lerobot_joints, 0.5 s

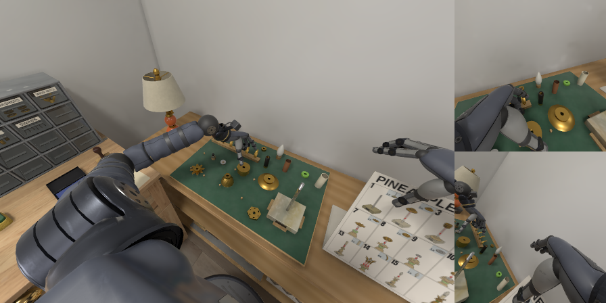R joints 72 60 -60 129 62 -46 31, 503 -93 326, 36 35 -87, 61 61 50, 96, tips 15 -12 123, 21 106 124, 4 106 125, -13 107 122, -28 104 102. L joints 17 58 -17 109 68 -55 39, 530 275 127, 1 -53 -84, -100 -6 2, 68, tips 15 11 123, 15 -103 124, 6 -43 75, -10 -40 66, -22 -39 60. Torso joints 659. Base. Camera 113 51 613, 55 44 -71, 63 -78 0
{"right_j1.pos": 71.7, "right_j2.pos": 59.6, "right_j3.pos": -59.7, "right_j4.pos": 128.8, "right_j5.pos": 62.2, "right_j6.pos": -45.5, "right_j7.pos": 30.6, "right_grip.pos": 100, "right_thumb_x.pos": 15.0, "right_thumb_y.pos": -12.1, "right_thumb_z.pos": 123.1, "right_index_x.pos": 21.1, "right_index_y.pos": 105.7, "right_index_z.pos": 124.2, "right_middle_x.pos": 4.0, "right_middle_y.pos": 106.4, "right_middle_z.pos": 125.3, "right_ring_x.pos": -12.5, "right_ring_y.pos": 106.8, "right_ring_z.pos": 121.6, "right_little_x.pos": -28.2, "right_little_y.pos": 104.4, "right_little_z.pos": 102.2, "left_j1.pos": 16.6, "left_j2.pos": 58.3, "left_j3.pos": -17.0, "left_j4.pos": 109.3, "left_j5.pos": 67.7, "left_j6.pos": -55.2, "left_j7.pos": 39.2, "left_grip.pos": 71, "left_thumb_x.pos": 15.2, "left_thumb_y.pos": 10.5, "left_thumb_z.pos": 123.4, "left_index_x.pos": 15.0, "left_index_y.pos": -102.5, "left_index_z.pos": 124.4, "left_middle_x.pos": 6.1, "left_middle_y.pos": -43.3, "left_middle_z.pos": 74.6, "left_ring_x.pos": -9.7, "left_ring_y.pos": -40.3, "left_ring_z.pos": 66.1, "left_little_x.pos": -21.7, "left_little_y.pos": -39.2, "left_little_z.pos": 60.1, "t1.pos": 658.9, "forward.pos": 0.0, "left.pos": 0.0, "turn_left.pos": 0.0}

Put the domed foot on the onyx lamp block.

{"right_j1.pos": 71.7, "right_j2.pos": 59.6, "right_j3.pos": -59.7, "right_j4.pos": 128.9, "right_j5.pos": 62.2, "right_j6.pos": -45.5, "right_j7.pos": 30.7, "right_grip.pos": 100, "right_thumb_x.pos": 14.9, "right_thumb_y.pos": -12.0, "right_thumb_z.pos": 123.1, "right_index_x.pos": 21.1, "right_index_y.pos": 105.6, "right_index_z.pos": 124.3, "right_middle_x.pos": 3.9, "right_middle_y.pos": 106.3, "right_middle_z.pos": 125.3, "right_ring_x.pos": -12.6, "right_ring_y.pos": 106.7, "right_ring_z.pos": 121.6, "right_little_x.pos": -28.2, "right_little_y.pos": 104.3, "right_little_z.pos": 102.2, "left_j1.pos": 23.0, "left_j2.pos": 50.5, "left_j3.pos": -24.3, "left_j4.pos": 107.4, "left_j5.pos": 61.9, "left_j6.pos": -57.8, "left_j7.pos": 37.5, "left_grip.pos": 40, "left_thumb_x.pos": 15.3, "left_thumb_y.pos": -11.9, "left_thumb_z.pos": 124.3, "left_index_x.pos": 15.5, "left_index_y.pos": -75.8, "left_index_z.pos": 124.7, "left_middle_x.pos": 6.1, "left_middle_y.pos": -43.3, "left_middle_z.pos": 72.6, "left_ring_x.pos": -9.7, "left_ring_y.pos": -40.3, "left_ring_z.pos": 65.0, "left_little_x.pos": -20.7, "left_little_y.pos": -39.2, "left_little_z.pos": 58.6, "t1.pos": 658.9, "forward.pos": 0.0, "left.pos": 0.0, "turn_left.pos": 0.0}
